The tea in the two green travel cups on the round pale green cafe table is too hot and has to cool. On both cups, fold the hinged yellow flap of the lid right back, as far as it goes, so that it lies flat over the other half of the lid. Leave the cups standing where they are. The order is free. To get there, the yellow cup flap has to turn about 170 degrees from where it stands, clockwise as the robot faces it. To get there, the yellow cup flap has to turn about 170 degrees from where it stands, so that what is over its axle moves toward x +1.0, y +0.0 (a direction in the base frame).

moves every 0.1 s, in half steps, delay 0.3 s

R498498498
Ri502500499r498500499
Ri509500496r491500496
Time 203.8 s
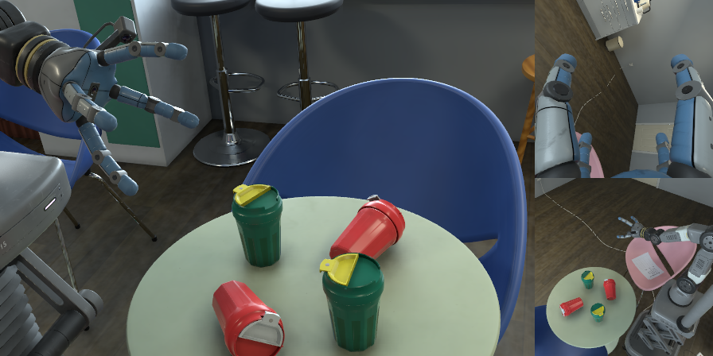C531 R462568393581529450464457417126t500427623i572500623m500572623r428500623e366515452

Ri512500494r488500494
Ri520500488r480500488
hold
Ri513500491r487500491
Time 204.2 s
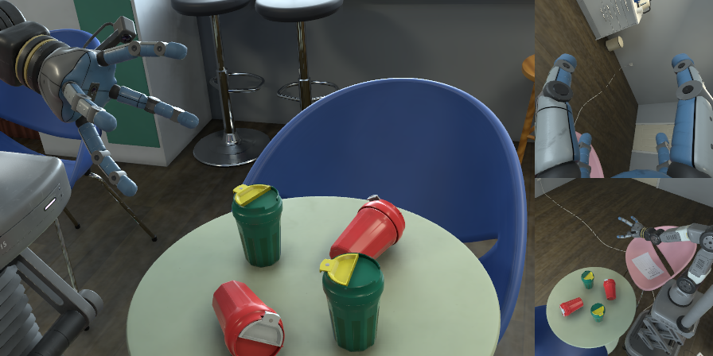C531 R462568393581529450464457417126t500427623i574500622m500572623r426500622e366515452

hold
hold
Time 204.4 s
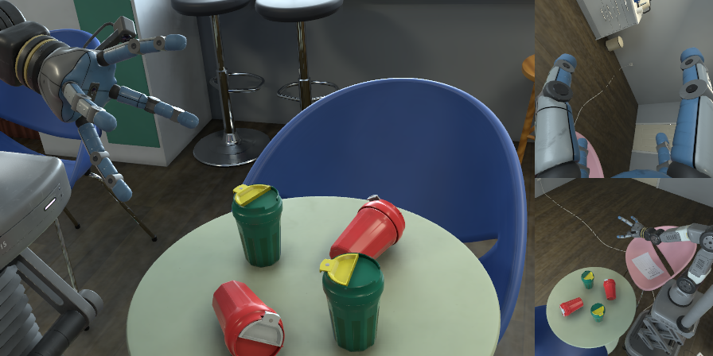C531 R462568393581529450464457417126t500427623i581500619m500572623r419500619e366515452

R498500502t500501500m500499500
R499514518501494504500t500512500m500488500
